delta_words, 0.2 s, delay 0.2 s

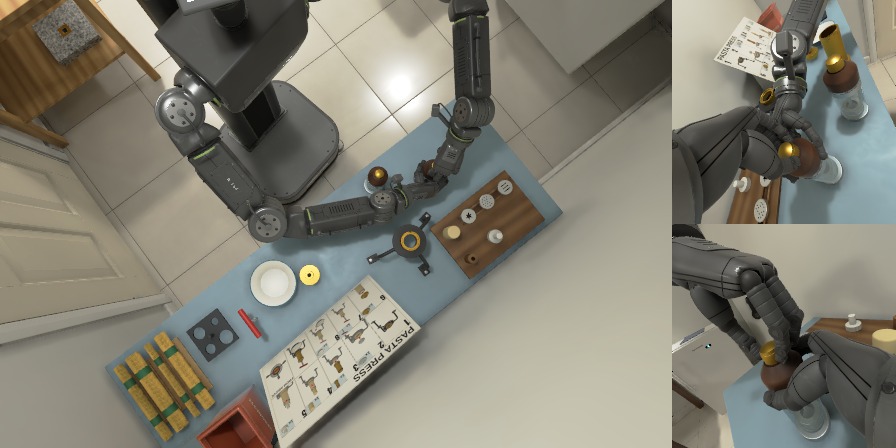R 270 1137 255, 32 42 85, 94 0 -35, 42, tips 14 12 104, 20 66 105, 5 66 105, -8 37 46, -19 35 42. L 267 1092 249, 1 100 2, 34 -2 94, 17, tips 15 -25 104, 20 -55 105, 4 -54 105, -8 -34 49, -18 -34 44. Base. Camera 1255, 0 100 9, 100 0 0

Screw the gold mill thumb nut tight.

R down 2 away 1 tipaway 0 close 15t498513498i499495500m499494499r500500500l500500500 L left 2 up 1 near 1 tipnear 1 cw 36 tipleft 1 close 16t497480493i499510497m501509496r500499498l500499499
